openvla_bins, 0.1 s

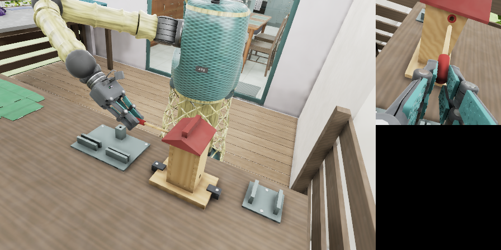R -171 -15 740, 67 74 9, -42 47 -78, 14. Camera 1413, 12 -82 -56

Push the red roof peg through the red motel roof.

129 128 128 128 128 128 0
